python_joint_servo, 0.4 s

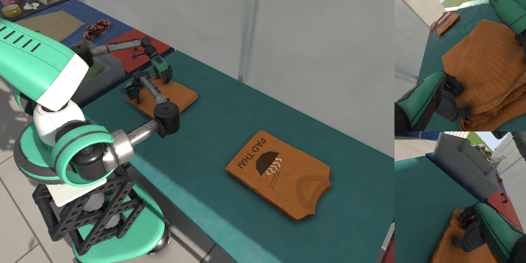R joints 95 3 -94 83 95 -49 -21, 416 212 22, 1 0 -100, -11 99 0, 38, tips 15 21 124, 21 74 126, 4 73 125, -13 68 122, -28 67 109. L joints 92 44 -86 58 121 -72 -75, 618 242 22, 0 0 -100, -14 99 0, 39, tips 15 -16 125, 21 -70 125, 4 -70 125, -12 -68 122, -28 -68 109. Torso joints 179. Base. Camera 70 -755 902, 39 50 -77, 75 -66 -5
right.servo_j([1.650, 0.056, -1.643, 1.453, 1.660, -0.856, -0.361])
right.gripper.move(0.038)
right.move_thumb(0.015, 0.021, 0.124)
right.move_index(0.021, 0.074, 0.126)
right.move_middle(0.004, 0.073, 0.125)
right.move_ring(-0.013, 0.068, 0.122)
right.move_little(-0.028, 0.067, 0.109)
left.servo_j([1.610, 0.762, -1.503, 1.020, 2.113, -1.253, -1.312])
left.gripper.move(0.039)
left.move_thumb(0.015, -0.016, 0.125)
left.move_index(0.021, -0.070, 0.125)
left.move_middle(0.004, -0.070, 0.125)
left.move_ring(-0.012, -0.068, 0.122)
left.move_little(-0.028, -0.068, 0.109)
torso.move(0.179)
base.move(0.000, 0.000, 0.000)

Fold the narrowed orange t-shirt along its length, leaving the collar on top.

right.servo_j([1.644, 0.076, -1.646, 1.464, 1.659, -0.860, -0.370])
right.gripper.move(0.025)
right.move_thumb(0.015, 0.027, 0.124)
right.move_index(0.021, 0.068, 0.126)
right.move_middle(0.004, 0.066, 0.125)
right.move_ring(-0.013, 0.060, 0.122)
right.move_little(-0.027, 0.059, 0.109)
left.servo_j([1.604, 0.749, -1.504, 1.019, 2.107, -1.245, -1.304])
left.gripper.move(0.022)
left.move_thumb(0.015, -0.026, 0.125)
left.move_index(0.021, -0.061, 0.126)
left.move_middle(0.004, -0.062, 0.125)
left.move_ring(-0.012, -0.060, 0.122)
left.move_little(-0.028, -0.060, 0.109)
